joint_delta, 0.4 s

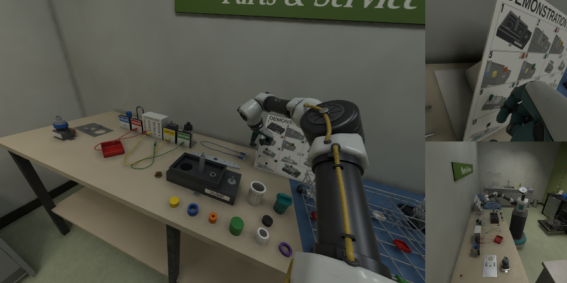R joints -20 126 54 -86 80 -89, 432 -693 133, 0 -7 -100, -38 -92 7, 12, tips 17 28 106, 17 66 108, 6 44 74, -10 41 66, -21 39 59. Torso joints 195. Base. Head -43 20. Camera 155 -69 464, 61 -64 -47, -67 -73 12

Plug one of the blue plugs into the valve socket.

R511436510526299348499t500500500i500500500m500500500r500500500l500500500
